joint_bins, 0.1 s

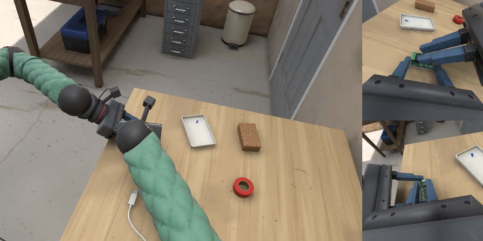R joints 94 41 -99 127 -124 41 44, 669 61 45, 40 65 -64, 85 -53 0, 17. L joints 50 48 -59 137 -150 68 49, 658 67 16, 71 -44 -54, -53 -85 0, 62. Torso joints 472. Camera 413 -470 686, 42 57 -71, 86 -50 11

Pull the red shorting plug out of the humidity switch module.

127 128 128 128 127 128 128 40 128 128 128 128 128 128 128 65 128
